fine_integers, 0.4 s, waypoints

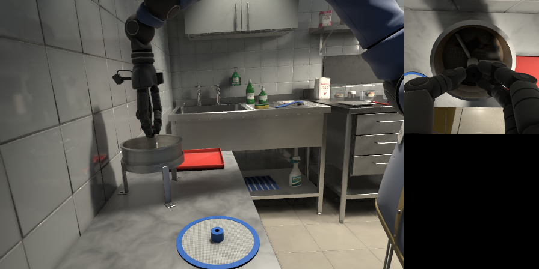R 756 8 1018, 0 0 -100, 35 -94 0, 16, tips 0 -20 175, 15 19 177, -15 19 178. Camera 345 583 1147, 39 -89 -22, -92 -39 -5
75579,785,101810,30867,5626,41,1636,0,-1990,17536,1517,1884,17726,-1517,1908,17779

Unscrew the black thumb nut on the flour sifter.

75491,710,101989,28459,13254,25,194,0,-466,16914,1517,724,17289,-1517,680,17317
